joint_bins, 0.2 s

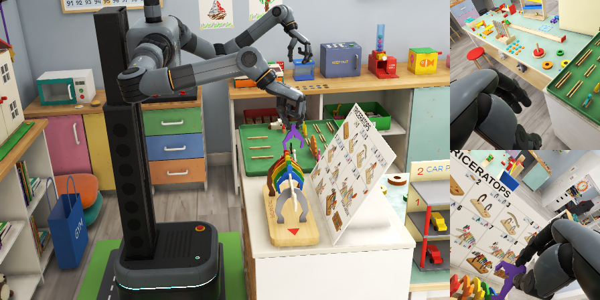R joints -20 83 28 101 68 -60 16, 506 -625 294, 7 -15 -99, 97 -22 10, 2, tips 16 32 123, 24 56 125, 6 45 64, -13 42 57. L joints 39 37 0 91 60 -97 7, 633 275 255, -22 -24 -95, -92 36 12, 42, tips 17 -17 124, 26 -76 125, 6 -76 124, -13 -40 66. Torso joints 635. Base. Camera 344 -1961 814, -2 92 -40, 100 0 -6

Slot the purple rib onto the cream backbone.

130 128 122 113 118 130 137 0 128 128 128 128 128 128 128 128 128 128 129 127 128 128 128 128 128 128 128 112 128 128 128 128 128 128 128 128 128 128 128 128 128 128 128 128
